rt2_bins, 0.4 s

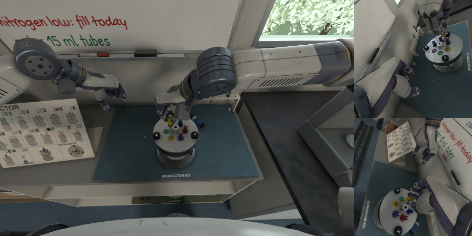R 412 23 1096, 5 0 -100, 49 87 2, 7, tips 15 34 124, 24 56 125, 7 56 126, -10 43 56, -22 42 51. L 473 215 1096, 0 0 -100, -65 76 0, 22, tips 15 -21 125, 15 -73 126, 6 -43 74, -10 -40 66, -21 -39 60. Base. Head 0 50. Camera 127 0 1435, 64 0 -77, 0 -100 0

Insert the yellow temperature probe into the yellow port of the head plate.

0 127 128 118 128 130 128 255 128 128 128 128 128 128 128 128 128 128 128 128 128 128 128 128 128 128 128 128 128 197 128 128 128 128 128 128 128 128 128 128 128 128 128 128 128 128 128 128 128 128
